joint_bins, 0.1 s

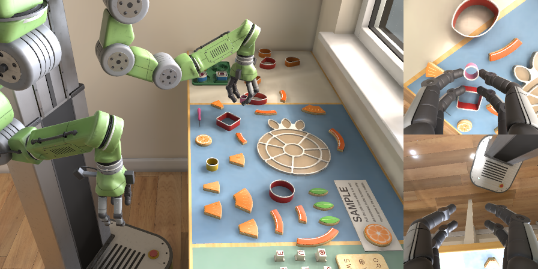R joints -6 -62 55 122 117 151 14, 240 -182 68, 0 0 -100, -33 95 0, 53, tips 18 -34 146, 18 35 146, -18 35 146, -18 -35 147. L joints 45 -16 66 63 120 148 -116, 366 476 67, 1 -1 -100, 98 -20 1, 25, tips 18 21 146, 18 -20 146, -18 -18 146, -18 20 145. Torso joints 691. Base. Camera 684 -743 825, -29 75 -60, 93 37 2

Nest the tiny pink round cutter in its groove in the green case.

128 128 128 128 128 128 128 108 128 128 128 128 128 128 128 128 128 128 128 128 142 138 123 122 131 125 128 43 128 128 128 128 128 128 128 128 128 128 128 128 128 128 128 128
